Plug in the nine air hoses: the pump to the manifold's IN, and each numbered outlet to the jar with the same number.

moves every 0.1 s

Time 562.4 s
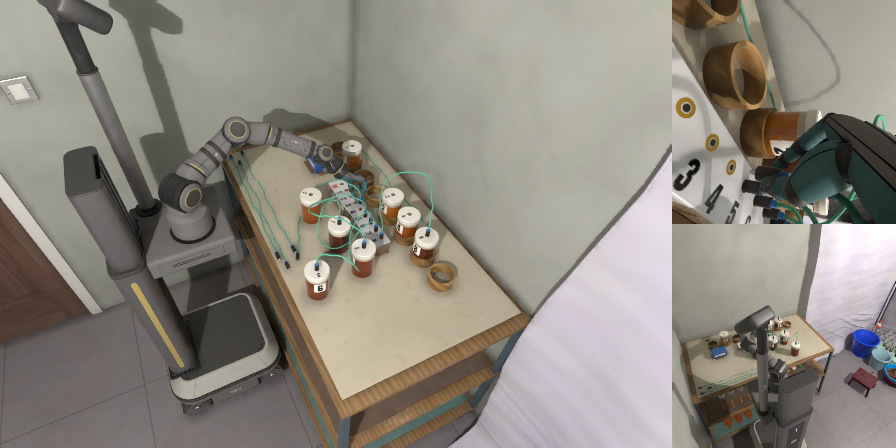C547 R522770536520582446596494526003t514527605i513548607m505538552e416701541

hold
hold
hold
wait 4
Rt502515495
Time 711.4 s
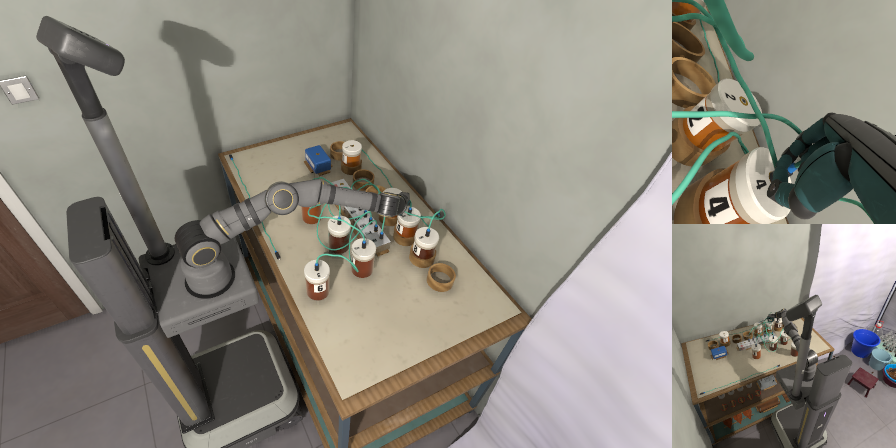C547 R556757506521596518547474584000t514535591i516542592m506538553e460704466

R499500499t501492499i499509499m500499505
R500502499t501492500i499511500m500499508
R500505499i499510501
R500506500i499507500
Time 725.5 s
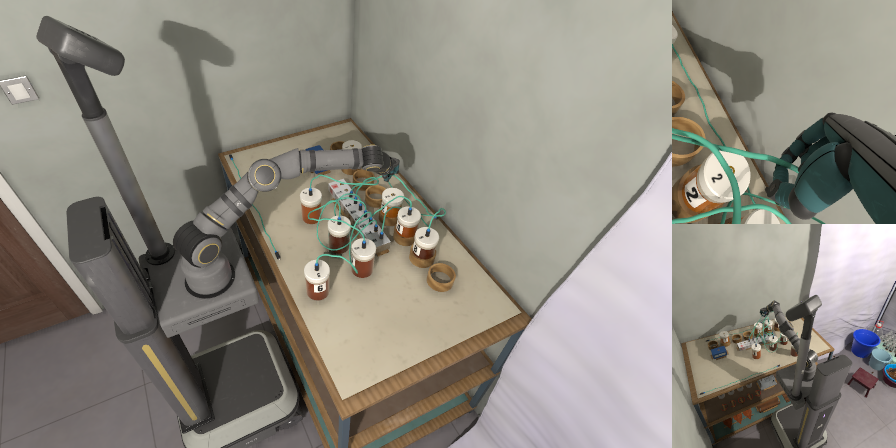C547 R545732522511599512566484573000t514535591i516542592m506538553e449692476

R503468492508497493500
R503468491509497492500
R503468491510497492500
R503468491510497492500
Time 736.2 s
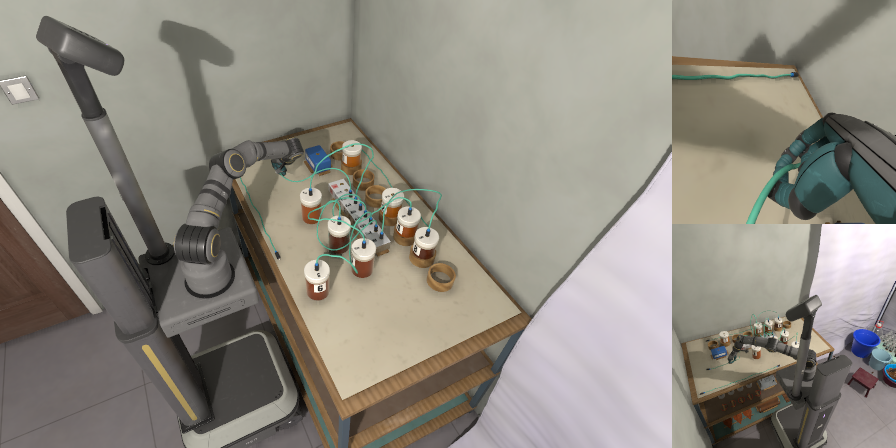C547 R443778579506600506431500573000t514535591i516542592m506538553e417703500

hold
R501500499
hold
hold
hold
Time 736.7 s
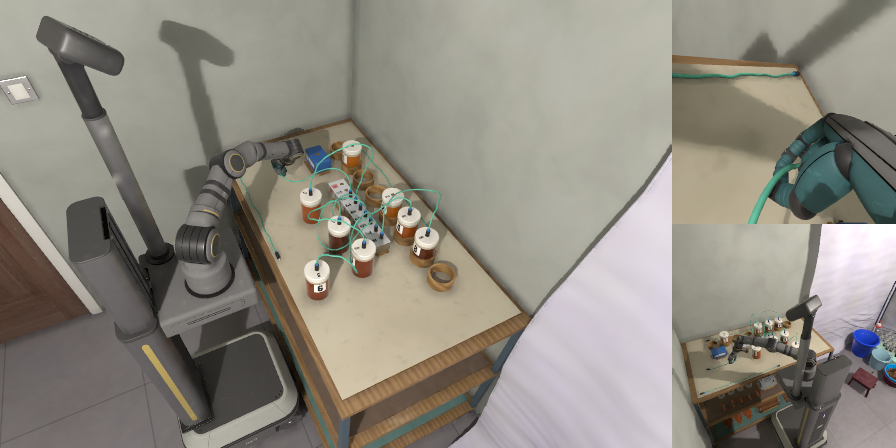C547 R443778579507600506431500572000t514535591i516542592m506538553e417703500

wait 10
Ri502493496
Rt501505499i500497501
Rt500493509i497514512m500500502
Rt499470514i496535514m500499503
Rt499459511i496539510m499499507
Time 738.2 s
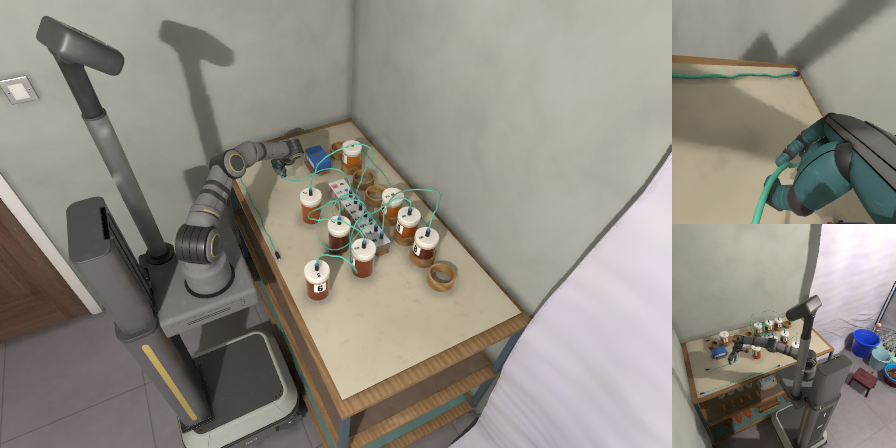C547 R443778579507600506431500572017t513521603i512563606m506537555e417703500

Rt499462504i500534500m499500505
Rt500479499m500500505
Rt500490498m500500504
hold
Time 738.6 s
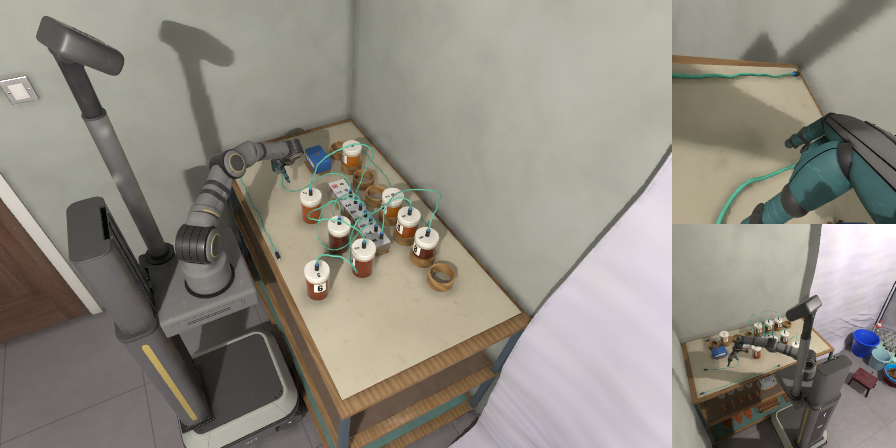C547 R443778579507600506431500572057t513491604i513585605m505537561e417703500

hold
hold
hold
R499495500500502501500t500502501i500498500
R497490501500504501500t500508501i500492500
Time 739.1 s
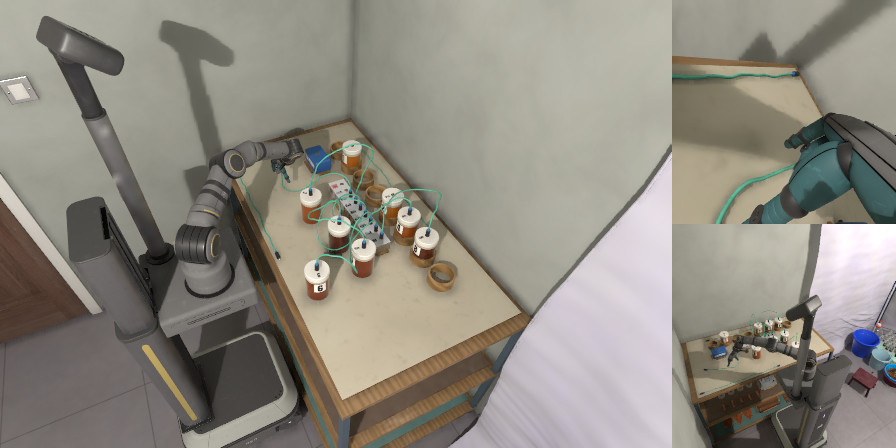C547 R443778579506600506432500573057t513490604i513583606m505537562e417703500

R494482503500507500500t500511501i500489500
R491476505500509500500t500512501
R490474507501514501500t500510500i500492499
R491475508501517502500t500507499i500489500
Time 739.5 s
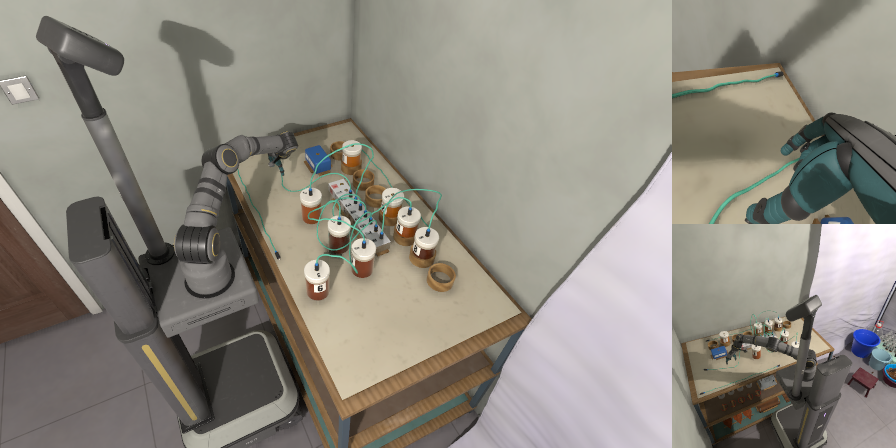C547 R440770581506600505442499581038t513504605i513571605m505537562e413698499

R493480509501520503500t500508499i500488500
R495485509501521504500t500509500i500489500
R496489509501522504500t500510500i500495500
R496489509502522504500t500510500i500496500
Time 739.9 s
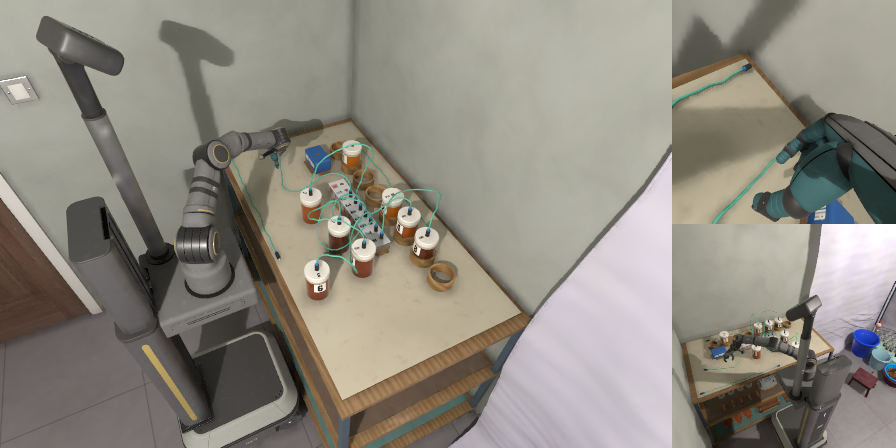C547 R438765584503600505464496593022t513514605i513560605m505537562e408693498

R496489509502522504500t500501499i500496499
R496490509503522504500t501508498i501487497m500500498
R497491508503520503500t500503500i500499500m500500501
R497493507503517502500t500506500i500497500m501500500
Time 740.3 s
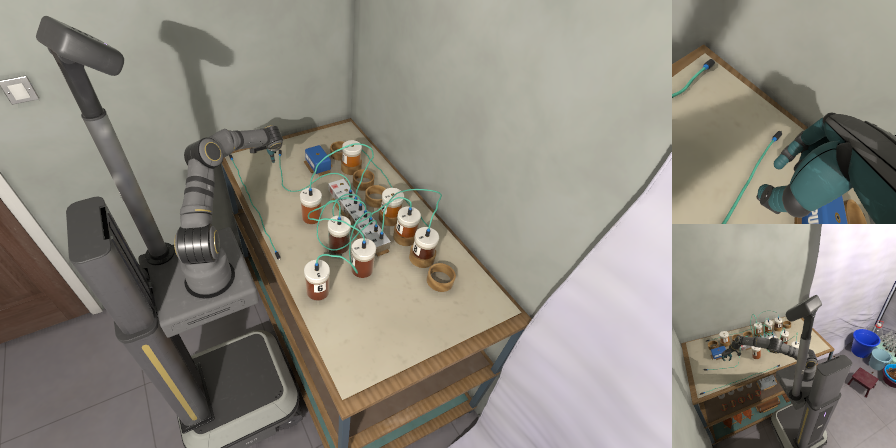C547 R436762588500600508489492599013t513520604i514553604m505536562e402691497

R498494505502512502500t500514497i501491497m500500498
R498495503501508501500t499500500i500502500m500500501
R500497501501505501500i499506501m499500501
Rm500500502
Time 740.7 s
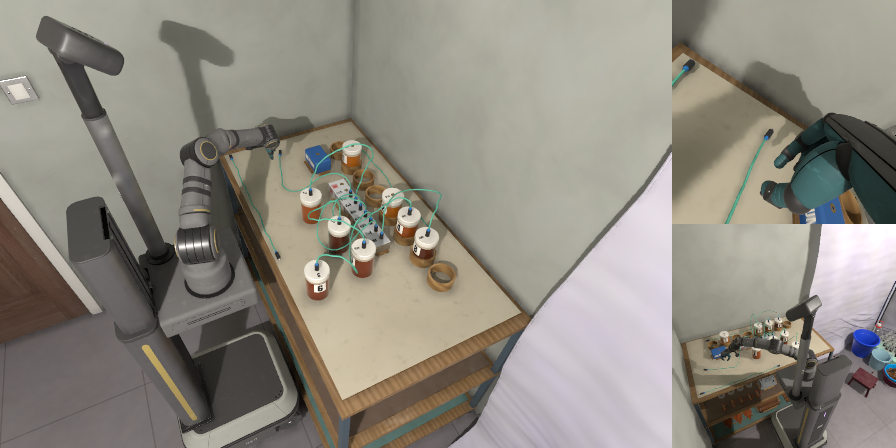C547 R435761589500600509499491600011t512523604i513555605m505536562e400690496

R501499500
hold
hold
R505502492500503502500
R510504483500507504500
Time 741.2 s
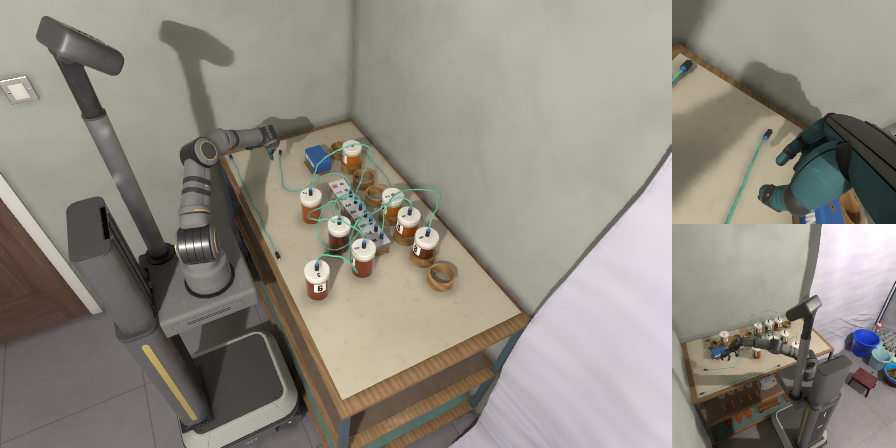C547 R435761589499600509500491600014t512520604i513558605m505537563e400690496

R516506472500513507500
R520508466500516509500
R521510463501519511500
R522511463502519511500
